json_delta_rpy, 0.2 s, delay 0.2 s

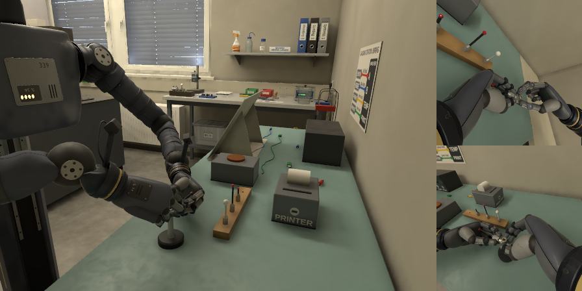R 533 -18 940, -14 62 -77, 97 22 0, 11, tips 21 33 124, 24 60 125, 7 58 124, -10 43 56, -22 42 51. L 527 22 927, 9 -100 -1, -94 -9 32, 0, tips 14 -39 123, 25 -58 126, 5 -50 124, -10 -40 59, -21 -40 54. Camera 853 -439 1244, -41 86 -29, 90 44 2

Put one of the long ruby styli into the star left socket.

{"right": {"grip": 0.00}, "left": {"position": {"x": 0.6, "y": 0.2, "z": -0.3}, "rotation": {"roll": -2.0, "pitch": 22.5, "yaw": -0.1}, "grip": 0.09, "thumb": {"thumb_x": 0.0, "thumb_y": 1.3, "thumb_z": 0.0}, "index": {"index_x": 0.0, "index_y": -1.6, "index_z": -0.3}, "middle": {"middle_x": 0.0, "middle_y": -1.5, "middle_z": 0.0}}}
